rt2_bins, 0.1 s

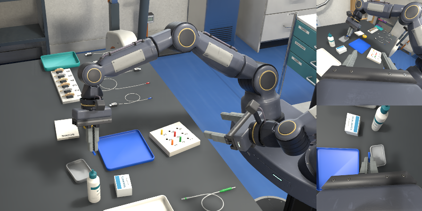R 680 -252 78, 20 36 -91, 98 -9 17, 5. L 431 16 238, 23 -91 -34, -93 -31 20, 73. Camera 1126 746 972, -47 -68 -56, -84 54 3

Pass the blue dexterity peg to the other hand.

0 114 129 133 141 129 123 254 136 116 126 130 125 114 99
